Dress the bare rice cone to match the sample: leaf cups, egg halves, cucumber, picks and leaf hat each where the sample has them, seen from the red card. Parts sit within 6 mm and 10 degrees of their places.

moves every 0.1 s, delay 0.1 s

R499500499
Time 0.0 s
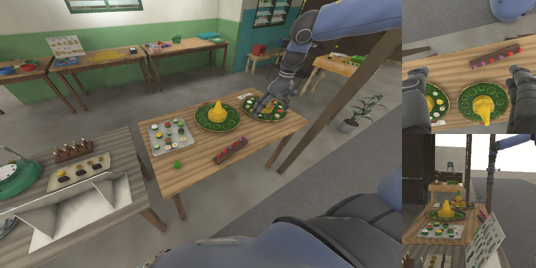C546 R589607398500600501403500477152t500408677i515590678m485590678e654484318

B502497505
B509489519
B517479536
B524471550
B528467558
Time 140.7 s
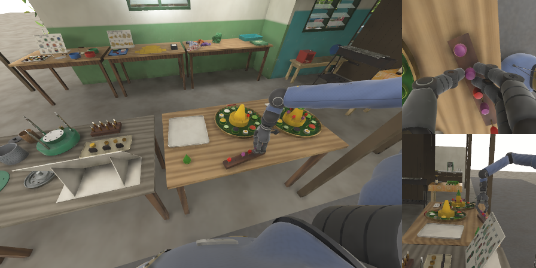C546 R587673387500600500497500400014t500480677i515518678m485516678e667543330

R499482499t500511496i500494497m500494497
R499472499t500513495i500491496m500492496
R499466501
R494471512500502500500t500512495i500490496m500492497
R487480525500504500500
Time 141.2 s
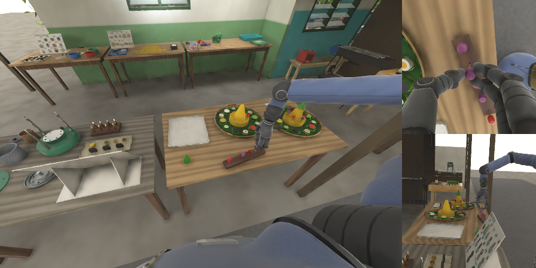C546 R587662388500600501497501400010t500482676i515517678m485514677e669541327

R481490537499505499500
R477494545499507499500e467486539
R475496547500508499500e466488538
R475497547501508500500e467491534
R476499547501508500500e464495534
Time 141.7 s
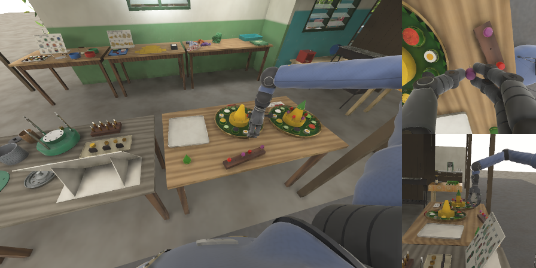C546 R577656407500600500486500401010t500483676i515517678m485514677e655535343

R477500548501508500500e463498533
R476500548501508500500e463499531
R477499548501507500500e463500529
R478500548501508500500e460501529
R479500549501508499500
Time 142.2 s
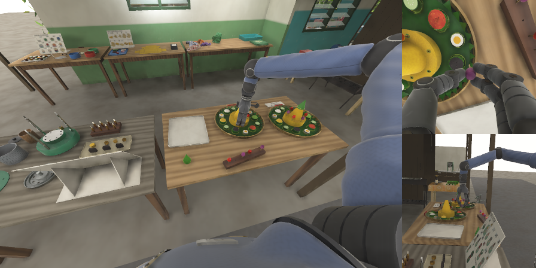C546 R565656433500600499472499404010t500483676i515517678m485514677e635533361

R482500549502508499500
R485500550502508500500
R490501552501508500500
R496501551501508499500e454507522
R506501545502508499500
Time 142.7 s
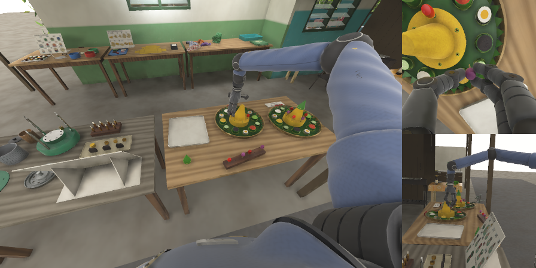C546 R556656464500600499457499410010t500483676i515517678m485514677e607537377

R515501537502507500500
R519501526501506500500
R516501516501505499500
R508501506
R503500501
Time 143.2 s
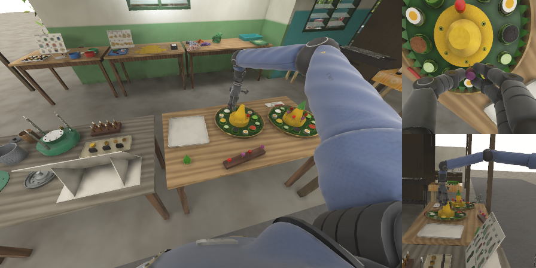C546 R563657479500600499448499415010t500483676i515517678m485514677e598540380

hold
R500499499
R500499499501500500500
hold
R500502499
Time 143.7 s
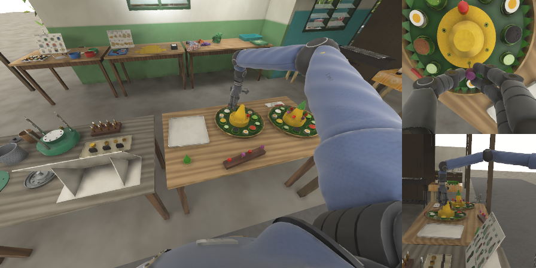C546 R564657479500600500447500415010t500483676i515517678m485514677e599540380

R499508499
R500511499
R500509499
R499505498
R498504498
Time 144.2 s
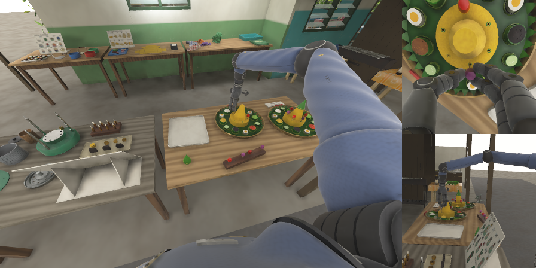C546 R564661480500600500447500415010t500483676i515517678m485514677e598542381

R499503499
R499503499
R499503499
R499504499
R499503499
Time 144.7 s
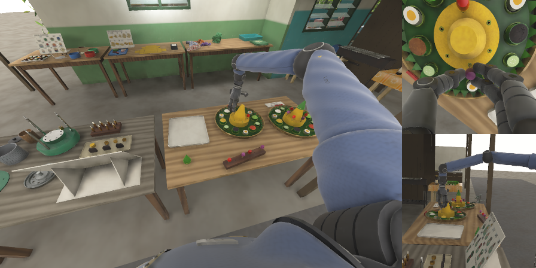C546 R564663480500600500447500415010t500483676i515517678m485514677e598544381

hold
R499500499
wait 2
R499503499
R500507499
R500510499
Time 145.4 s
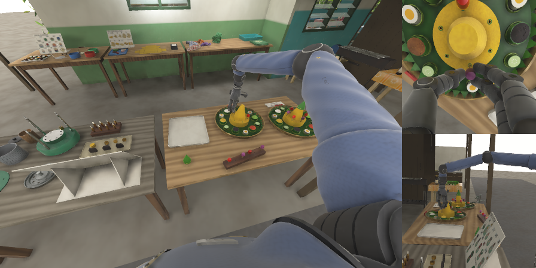C546 R563664480500600500447500415010t500483676i515517678m485514677e598544381

R500510500t500508497i500492497m500494498
R499507499t500503499i500497499m500498499
R499504499t500499500i500501500m500501500
Rt500498500i500502500m500502500
Rt500497500i500503500m500503500
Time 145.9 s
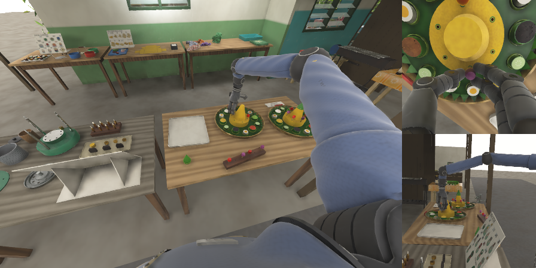C546 R564668480500600500447500415012t500482676i515517678m485515678e597547381

Rt500496500i500504500m500505500
Rt500495500i500505500m500508500
hold
hold
R500491498
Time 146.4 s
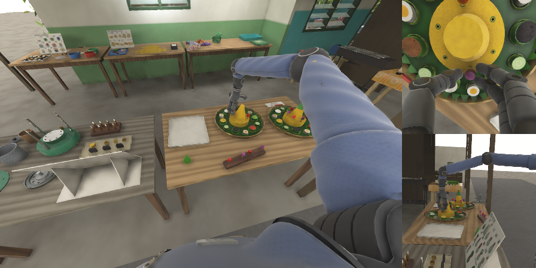C546 R564668480500600500447500415024t500476676i515523678m485522677e597547381

R500481498
R499467496
R499459492e506474496
R500458481
R500466468
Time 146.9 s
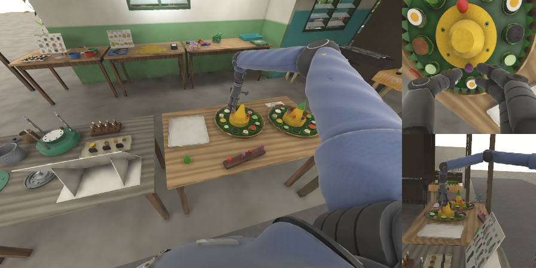C546 R564656478500600501447501415026t500475676i515524678m485524678e600539379

R501479457m500500501
R500491449
R499498445
R499499444e536496479
R500500444e535497478
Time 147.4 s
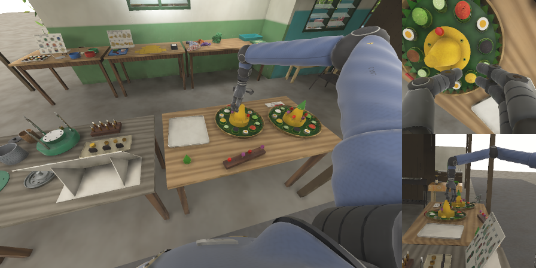C546 R564646454501600502447502415026t500475676i515524678m485524678e626530366

R500501444e533500478
R500501444e530502479
R500501443e530503478
R500500444e525501480
R500500444e521491480
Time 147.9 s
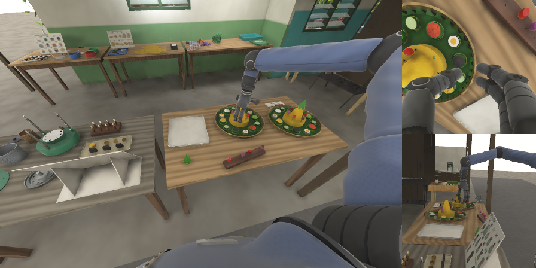C546 R564646428500600502447502415026t500475676i515524678m485524678e640530356

R499500444e520491480
R500500444e522498479
R500501444e521503480
R500503445
R499509448
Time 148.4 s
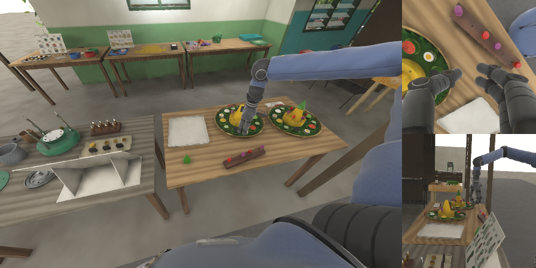C546 R564646396500600501447501415026t500475676i515524678m485524678e654529343

R500518453
R500528465
R499535478
R499531489
R499522495
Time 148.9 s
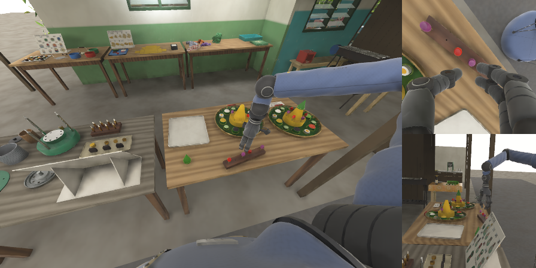C546 R564657378500600501447501415026t500475676i515524678m485524678e658536341

R500511497
hold
hold
R499500499
R499501499
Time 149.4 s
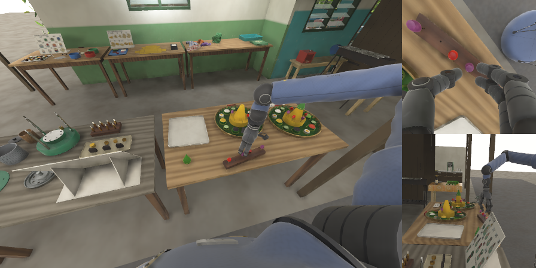C546 R564663377500600500447500415026t500475676i515524678m485524678e658539342

R499506499
R499511500
R499516500
R499519499
R499517498
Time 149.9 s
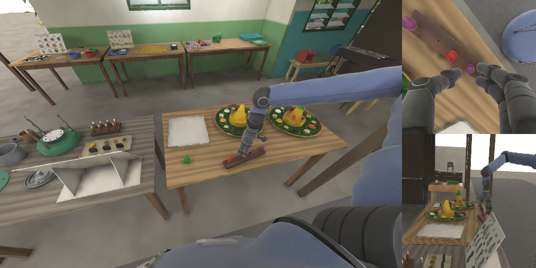C546 R564669377500600500447500415026t500475676i515524678m485524678e656542343

R499512499t500504500i500495500m500495500
R499507499m500494500
R499504499t500505500i500495500m500494500
Rt500505500i500494500m500494500
Rt500504500i500495500m500494500
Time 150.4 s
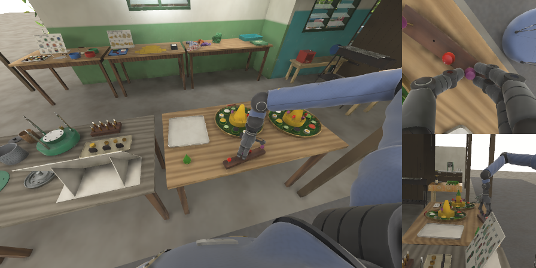C546 R564673377500600500447500415017t500479676i515519678m485518679e656543344

Rt500499500i500498500m500494500
Rt500501499i500498499m500498499
R500499499t500506498i500495498m500496498
R500491499t500512496i500493497m500495497
R499481499t500510497i500494498
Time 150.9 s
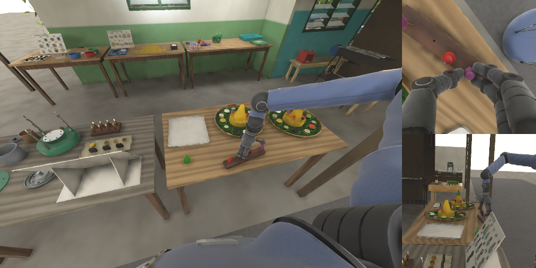C546 R564672377500600500447500415012t500480677i515517678m485514678e656543344

R499471499m500494498e504485494
R500466502i500493498
R503471516500502500500t500510496i500492497m500493497
R506482531499504499500t500511496i500491497m500492497
R508491544499507499500m500491497
